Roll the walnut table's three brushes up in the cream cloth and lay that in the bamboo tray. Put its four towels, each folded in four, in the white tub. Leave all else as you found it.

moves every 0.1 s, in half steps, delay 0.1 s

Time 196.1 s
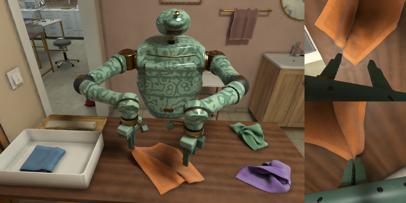C531 R477652412499600500448500414004e421600458 L536646387501600500555500584060e589592436

hold
hold
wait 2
L502496501
R499500502
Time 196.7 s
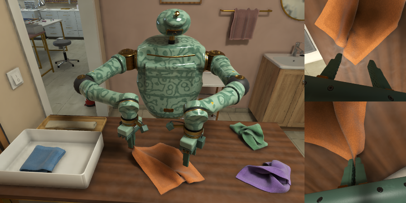C531 R477653412499600500448500414004e421600458 L536646387501600500555500584060e590592436

L500498500
hold
hold
R505498521500506500500 L504498502500512500497
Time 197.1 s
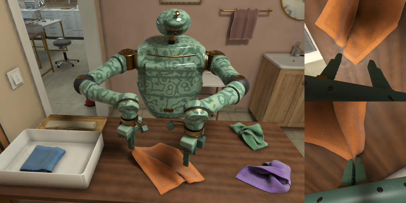C531 R477653412499600500449500414004e421600458 L536646387501600500555500584060e590592436

R509498540500510500500 L508498502500524500494
R510498547500512500500 L511498501500528500500
R510498547501512498500 L511498501500528500497
R510500547501512498500 L509500500500528500500
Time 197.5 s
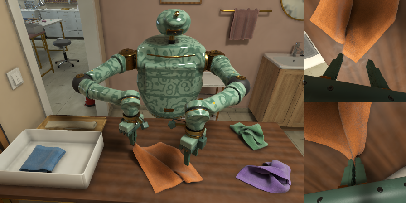C531 R479653420499600500443499418004e418599460 L538646387501600500568500574051e591593436

R510500547500512500500 L509500500500528500497
R511498546502512501500 L509500500500528500500
R513498546502512501500 L511498501500528500496
R512498548500512500500 L511498501500528500500
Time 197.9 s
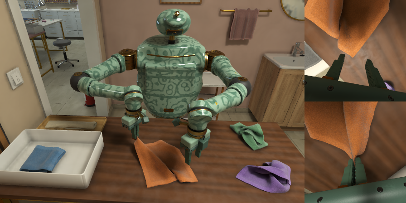C531 R481653430500600500436500423004e416597462 L540646387500600500582500558044e593594437

R509498545500510500500 L509498500500526500500
R505498527503506499500 L504500502500516500500
R502500510 L502500501
R501500503500502500500
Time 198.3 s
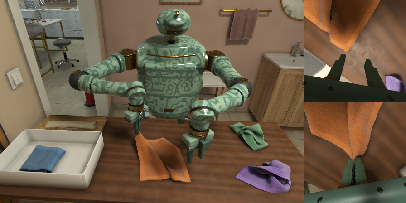C531 R482652437500600500432500427004e414596462 L541646387500600500589500545044e594595437

hold
hold
hold
hold
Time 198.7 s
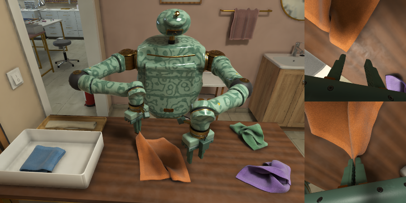C531 R482653437500600500431500427004e414596462 L541646387500600500589500545044e594595437

R503500499 B500499500
R507500499 B500497500
R509498500 B500496500
R511498501 B500494500
R515498501 B500492500
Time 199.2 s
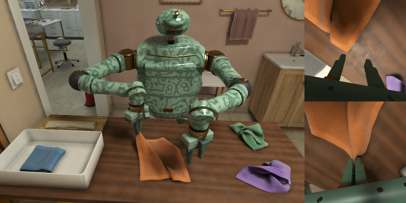C531 R482653437500600500431500427004e414596461 L540646387500600500589500545044e592595437

R518500500 B500491500
R521500499 B500490500
R525498499 B500488500
R527498500 B500487500
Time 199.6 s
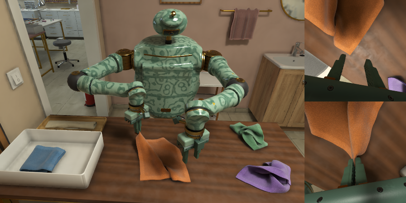C531 R483653437500600500432500427004e414596459 L536646387500600500589500545044e588595437

R527500500 B500486500
R530500499 B500485500
R532498498 B500485500
R532498498 B500484500
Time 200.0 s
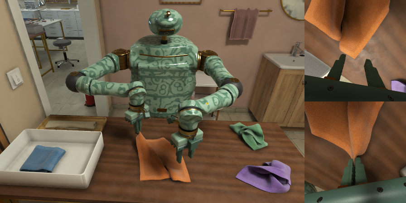C531 R483653437500600500431500427004e413596455 L530646387500600500589500545044e582595437

R534498499 B500483500
R534500499 B500483500
R532500498 B500484500
R532498498 B500484500
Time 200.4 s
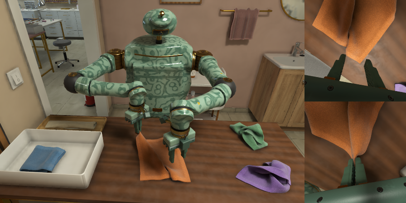C531 R483653437500600500431500427004e412595452 L522646388500600500589500545044e574595438

R532498498 B500484500
R531498500 B500484500
R531498500 B500485500
R530500499 B500486500
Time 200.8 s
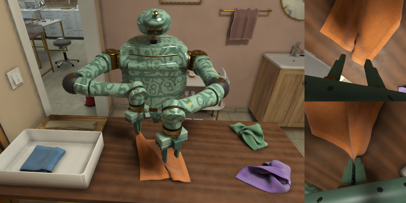C531 R483653437499600500431500427004e412595450 L516646388500600500589500545044e568595438

R527500500 B500487500
R523498498 B500488500
R521498499e519508494 B500489500
R520498501 B500490500
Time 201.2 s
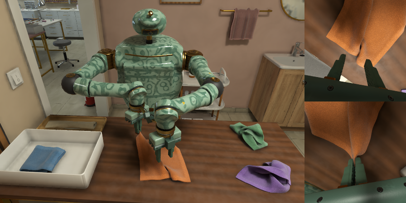C531 R483653437500600500431499427004e412595448 L510646389500600500589500545044e562595438

R515500501 B500492500
R513498500 B500494500
R511500501 B500496500
B500497500
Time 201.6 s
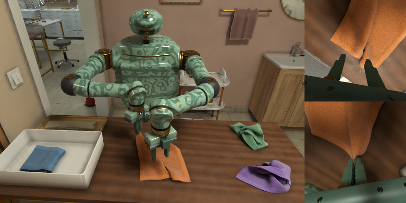C531 R483653437500600500431500427004e412595448 L507646389500600500589500545044e560595439

R502500501
hold
hold
L487512498500512500500
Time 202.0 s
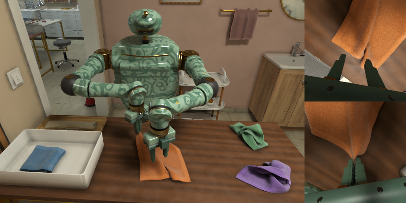C531 R483653437500600500431500427004e411595448 L507646389500600500589500545044e559595439

L475524497500524500500
L469528496500528500500
L469528496500530500497
L470528494500530500500
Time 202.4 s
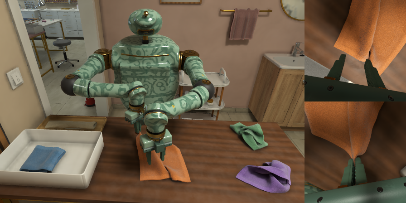C531 R483653437500600500431500427004e411595448 L502651388500600500596500529044e552599439

L470528494499528502500
L469528496499528502500
L471528495500526500500
L481530497498516499500
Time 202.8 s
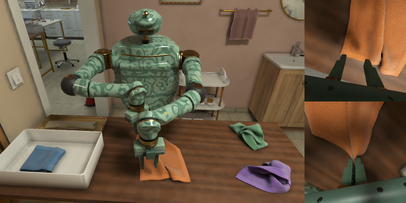C531 R483653437500600500431499427004e411595448 L495657386500600500600500508041e543603439

L494530499497506501500
L502532501
L502532501
L499530502500500500500
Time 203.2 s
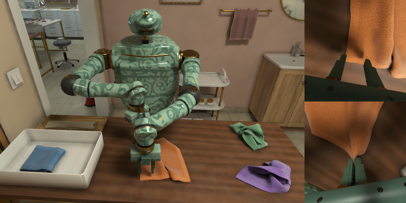C531 R483653437500600500431499427004e411595448 L494664386500600500600500503041e542607440

L499526502
L500514500
L502504501500500500497
L502502501500500500496
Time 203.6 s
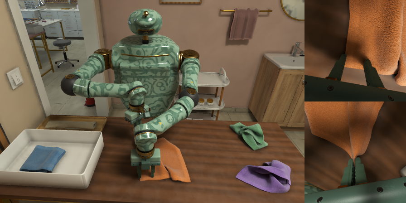C531 R483653437500600500431499427004e411595448 L493669386500600500600500503041e541608441

hold
L500500500500500500503
hold
hold
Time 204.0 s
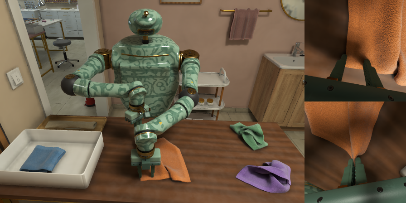C531 R483653437500600500431500427004e411595448 L493669386500600500600500503040e541608441

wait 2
L502502501500500500493
hold
L504502502500500500493
hold
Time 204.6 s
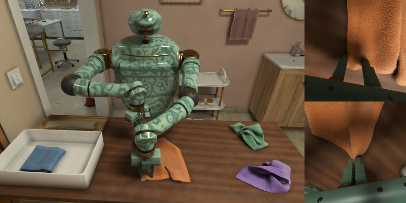C531 R483653437500600500431499427004e411595448 L494669386500600500600500503026e541608441

L504502500500500500493
L506500501
L506502501500500500494
hold
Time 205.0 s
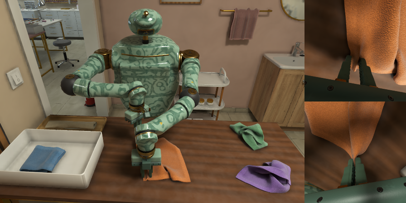C531 R483653437500600500431500427004e411595448 L494669386500600500600500503013e542609441

L504500502500500500495
L505502503
L506502501500500500497
hold
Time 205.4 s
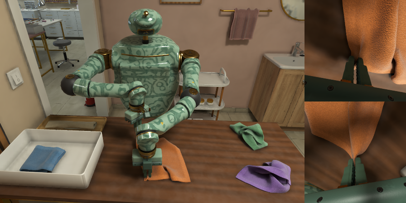C531 R483653437500600500431500427004e411595448 L495669386499600500600501503005e543609441

hold
hold
L502502501501500498497
hold
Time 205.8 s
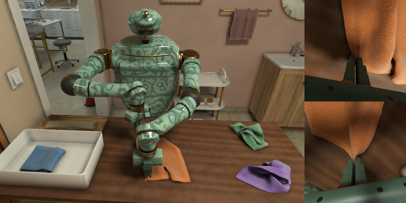C531 R483653437500600500431499427004e411595448 L495669386500600500600500503004e543609441

hold
R500490500498500499500 L502480501497498501500
R498482499 L504458500496496500500
R487478496496494500500 L512446499496484500500
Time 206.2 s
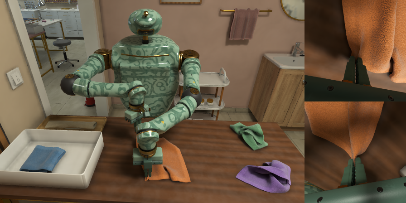C531 R483651437500600499432499427004e411594448 L496665386500600498600500504004e545607440

R474478489495486502500 L520444501496472500500
R470476485495484502500 L524444501495466502500e542464492
R470474483495484502500 L523444503496464503500
R471474481495484502500 L524442505496462503500
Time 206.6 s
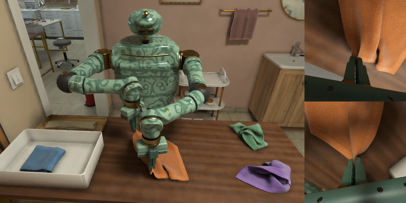C531 R477646434500600495440496420004e406592449 L500653386500600494596502527004e553600439

R470472479495482502500 L523440507496462503500
R471470477495482502500 L521440506496464503500
R471466477496482503500 L521442508496464503500
R474460476496484503500 L520446510496464503500
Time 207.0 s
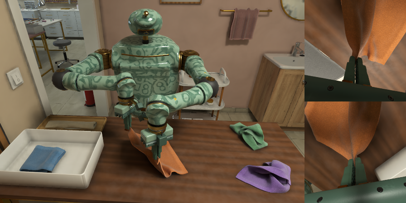C531 R471640429500600492451493413004e401589451 L505640387499600491585505552004e561592439

R475454474495484502500 L521450512498464504500
R478452473495482502500 L518450513497464505500
R477450471494482504500 L518448513496464504500
R477448471494484504500 L515448514496464504500
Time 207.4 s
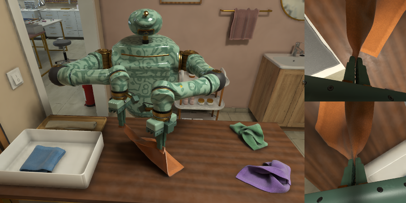C531 R466630423499599488462489408004e398584453 L509629390499599488568510572004e567585440

R479446470495482502500e496484504 L514446516497464505500
R482446469496482503500e502486501 L514446518497464505500
R483446467496484504500 L511444519496464504500
R483444467494484504500 L511444519496464504500
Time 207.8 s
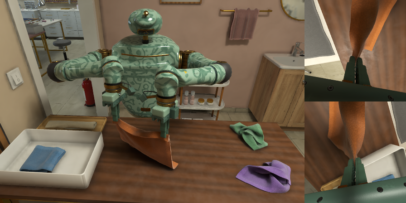C531 R462618416499599485474486405004e398580453 L512618393499599484547515587004e572576442

R486442466494482504500 L510440521497464505500
R486440466494482504500 L507440521496464507500
R488440465494482504500 L505438521496464507500
R489438463494484504500 L504438520496464507500
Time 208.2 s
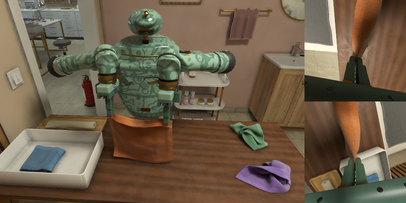C531 R459605408499598481487482403004e400575454 L513605397499598481521519596004e574566446

R493442465496484504500 L501442521496468507500
R496462480 L502464514498480504500
R499486493 L502486505
hold
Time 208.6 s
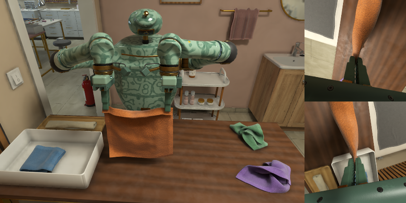C531 R458597403499598480494480402004e403570453 L514597400499598479506521598004e575559449

hold
hold
R501498503498498499500
hold
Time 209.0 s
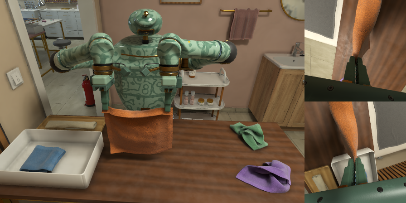C531 R458597403499598479494479402004e403571453 L514597400499598479506521598004e574559449

R499500502
L499498502500498500500
hold
hold
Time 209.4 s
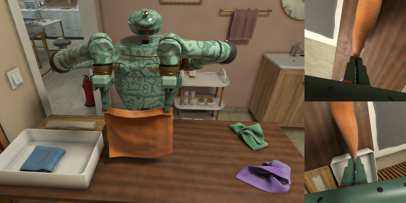C531 R458597403499598479495479402004e403571453 L513597400499598479505521598004e574559449

hold
hold
hold
hold
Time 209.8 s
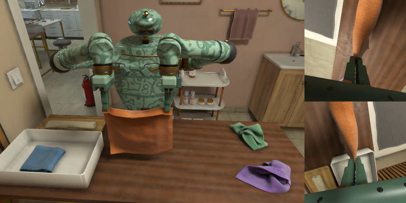C531 R458597403499598479495479402004e403571453 L513597400499598479505521598004e574559449

hold
hold
hold
hold
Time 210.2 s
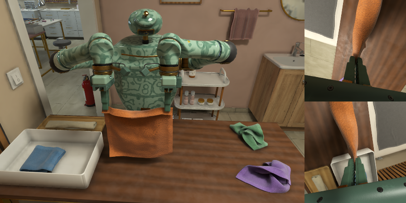C531 R458597403499598479495479402004e403571453 L513597400499598479505521598004e574559449

hold
hold
hold
hold
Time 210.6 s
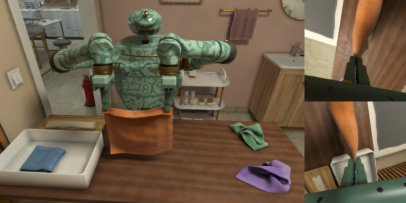C531 R458597403499598479495479402004e403571453 L513597400499598479505521598004e574559449

hold
hold
hold
hold
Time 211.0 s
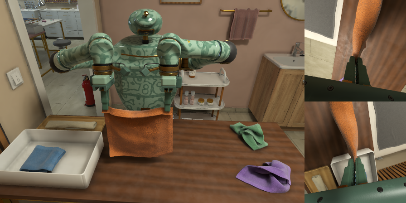C531 R458597403499598479495479402004e403571453 L513597400499598479505521598004e574559449

hold
hold
hold
hold
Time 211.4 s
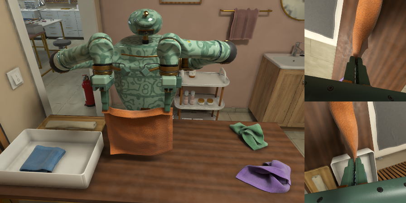C531 R458597403499598479495479402004e403571453 L513597400499598479505521598004e574559449

hold
hold
hold
hold
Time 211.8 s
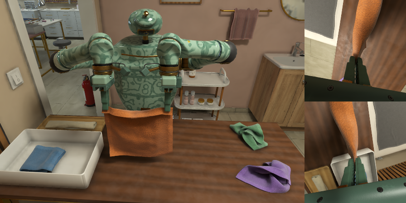C531 R458597403499598479495479402004e403571453 L513597400499598479505521598004e574559449

hold
hold
R497518479 L500520478
R495540455 L500540455
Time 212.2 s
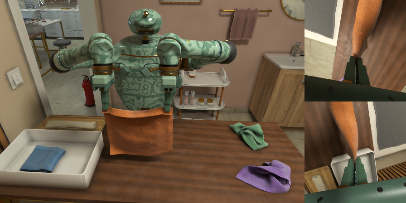C531 R457599402499598479495479402004e404572453 L513599399499598479505521598004e574560448

R494552444 L497552443
R497548447 L497548447
R498536468e518538486 L498536468
R500524491 L498524490
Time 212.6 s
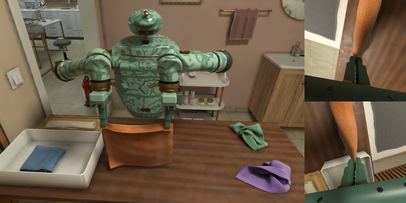C531 R457609391499598480495480402004e408581449 L513609388499598480505520598004e570568444

R500520513502500501500 L500520513502500501500
R501520530506500501500 L502520532506500501500
R502518546509498500500 L504518546509500500500
R506518556507498499500 L504518555
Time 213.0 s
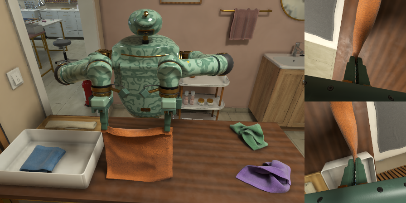C531 R457614396499598483495483402004e405583450 L513614393499598483506517598004e573570444

R504518560505500498500 L504518560504498500500
R506520561506500501500 L506522561507498499500
R505526563509500500500 L505526563509500500500
R506532565510500498500 L506532565509500500500
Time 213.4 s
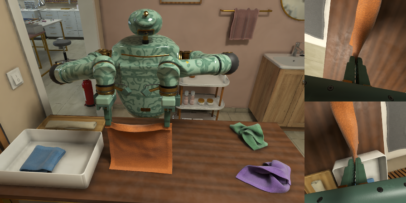C531 R458618409499599486494486401004e399584453 L514618406499599486505514599004e579570446

R505538567509498500500 L506540565509500500500
R505544567506498501500e477526511 L506546565507500499500
R506552565507500499500 L504552564507500499500
R504554560507500499500 L503554562507500499500
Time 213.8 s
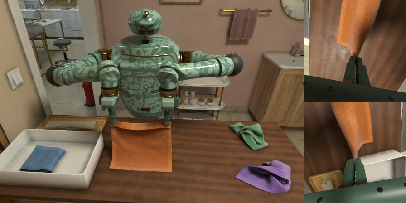C531 R458628423499600491495491401004e393589455 L515628420499600491505509599004e584573448

R503556557 L503556557507500499500
R503556553504500500500 L506556552
R505554549 L504554546
R505548540 L503548539502500501500
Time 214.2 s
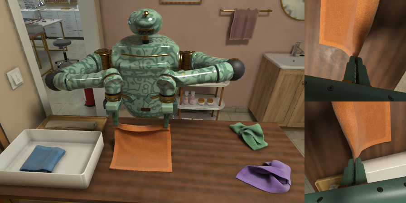C531 R459640434499600494495494400004e390596457 L515641431500600494506506600004e587579448

R501528525 L501528525
hold
hold
hold
hold
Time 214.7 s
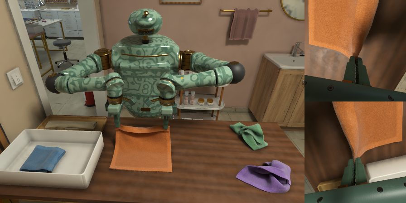C531 R459644437499600494495494400004e389598457 L515644434499600494506506600004e587581448

R500500500503500499500
hold
hold
R502498479493498501500 L502500479494500499500
